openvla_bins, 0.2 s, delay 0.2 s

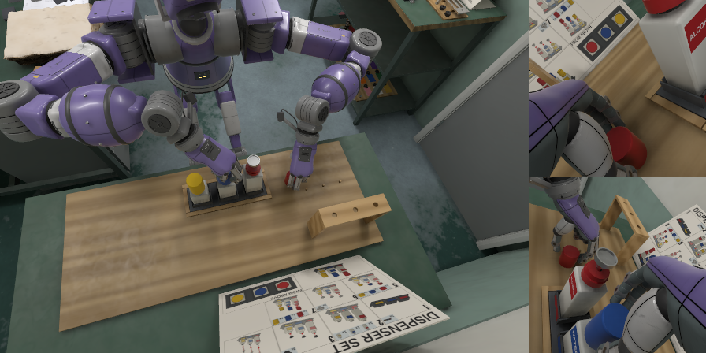R -108 -13 663, -6 42 91, 91 39 -12, 47, tips 15 15 125, 25 77 126, 6 77 126, -10 42 58. L 89 -1 801, -7 42 90, 9 -90 43, 44, tips 15 -16 124, 23 -75 125, 6 -75 126, -10 -40 66. Base. Camera 766, 7 -42 -90

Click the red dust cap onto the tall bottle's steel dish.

105 127 106 127 134 141 135 128 128 128 128 128 128 128 128 128 128 128 128 128 128 128 128 128 128 62 128 131 128 128 130 128 128 126 128 128 128 128 128 128 128
